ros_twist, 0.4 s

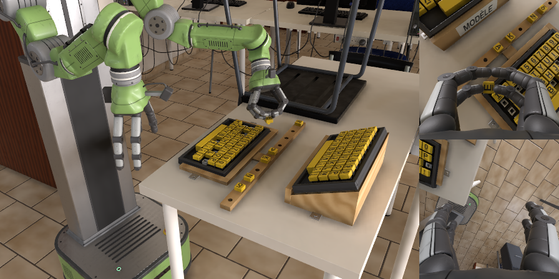R 479 -197 210, 1 2 -100, 57 -82 -1, 126, tips 18 -74 147, 18 74 147, -18 74 147, -18 -74 147. L 506 285 81, 48 -33 -81, -58 -81 -1, 0, tips 18 10 128, 18 -4 126, -18 -16 131, -18 16 131. Base. Camera 1092 -634 653, -58 63 -51, 75 66 -4

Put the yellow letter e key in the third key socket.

right_twist: {linear: {x: 0.000, y: 0.000, z: 0.000}, angular: {x: 0.00, y: 0.00, z: 0.00}}
right_gripper: {position: 0.126}
right_thumb: {thumb_x: 0.000, thumb_y: 0.000, thumb_z: 0.000}
right_index: {index_x: 0.000, index_y: 0.000, index_z: 0.000}
right_middle: {middle_x: 0.000, middle_y: 0.000, middle_z: 0.000}
right_ring: {ring_x: 0.000, ring_y: 0.000, ring_z: 0.000}
left_twist: {linear: {x: -0.094, y: -0.111, z: -0.010}, angular: {x: 0.00, y: 0.01, z: -1.10}}
left_gripper: {position: 0.000}
left_thumb: {thumb_x: 0.000, thumb_y: -0.003, thumb_z: -0.003}
left_index: {index_x: 0.000, index_y: 0.007, index_z: -0.005}
left_middle: {middle_x: 0.000, middle_y: 0.007, middle_z: -0.005}
left_ring: {ring_x: 0.000, ring_y: -0.006, ring_z: -0.005}
cmd_vel: {linear: {x: 0.000, y: 0.000}, angular: {z: 0.000}}
